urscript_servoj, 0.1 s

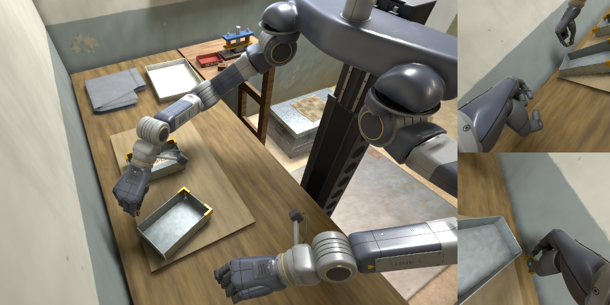R joints 22 55 -60 71 46 -53 -15, 650 -44 98, 26 0 -96, 67 72 18, 0, tips 15 38 124, 16 56 125, 6 45 63, -10 43 56, -22 42 51. L joints 81 87 -112 108 67 -14 15, 504 267 129, 31 -15 -94, -85 40 -34, 14, tips 18 -26 106, 17 -68 108, 6 -44 74, -10 -40 66, -21 -39 59. Torso joints 569. Base. Camera 609 437 761, -33 -61 -72, -88 48 0
servoj([0.3762, 0.9567, -1.0460, 1.2343, 0.8044, -0.9197, -0.2581]) # right
rq_move(255) # right
set_thumb([0.015, 0.038, 0.124]) # right
set_index([0.016, 0.056, 0.125]) # right
set_middle([0.006, 0.045, 0.063]) # right
set_ring([-0.010, 0.043, 0.056]) # right
set_little([-0.022, 0.042, 0.051]) # right
servoj([1.4147, 1.5231, -1.9468, 1.8775, 1.1765, -0.2379, 0.2562]) # left
rq_move(217) # left
set_thumb([0.018, -0.026, 0.106]) # left
set_index([0.017, -0.068, 0.108]) # left
set_middle([0.006, -0.044, 0.074]) # left
set_ring([-0.010, -0.040, 0.066]) # left
set_little([-0.021, -0.039, 0.059]) # left
set_torso([0.569])
set_base([0.000, 0.000, 0.0000])

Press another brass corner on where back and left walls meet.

servoj([0.2974, 0.9422, -1.0353, 1.2478, 0.5663, -0.9485, 0.0391]) # right
set_thumb([0.017, 0.052, 0.119]) # right
set_index([0.018, 0.042, 0.120]) # right
set_middle([0.006, 0.045, 0.062]) # right
set_little([-0.021, 0.042, 0.051]) # right
servoj([1.4146, 1.5235, -1.9471, 1.8774, 1.1776, -0.2376, 0.2560]) # left
rq_move(216) # left
set_thumb([0.017, -0.027, 0.106]) # left
set_index([0.018, -0.067, 0.108]) # left
set_little([-0.021, -0.039, 0.060]) # left
set_base([0.000, 0.000, 0.0001])
